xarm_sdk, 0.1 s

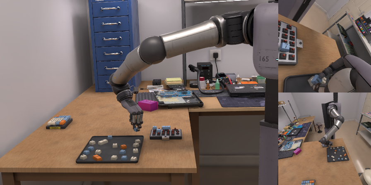R 254 -471 60, 0 -1 -100, 9 100 -1, 6, tips 13 24 105, 13 49 105, 6 37 59, -8 34 52. Base. Camera 1040 461 464, -64 -74 -21, -75 66 -5
arm.set_servo_cartesian([253.5, -471.1, 60.5, -179.3, 0.0, 174.8])
arm.set_gripper_position(64)
arm.move_thumb(12.8, 24.4, 104.6)
arm.move_index(13.4, 49.5, 105.4)
arm.move_middle(5.6, 36.5, 59.0)
arm.move_ring(-8.3, 33.9, 52.3)
base.move(0.0, 0.0, 0.0)

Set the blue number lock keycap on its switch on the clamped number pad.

arm.set_servo_cartesian([199.3, -451.4, 60.6, -179.7, -0.4, 203.8])
arm.set_gripper_position(0)
arm.move_thumb(12.5, 28.0, 103.7)
arm.move_index(13.9, 45.7, 104.3)
arm.move_middle(5.5, 36.5, 58.8)
arm.move_ring(-8.3, 33.9, 52.2)
base.move(0.1, 0.1, 0.0)
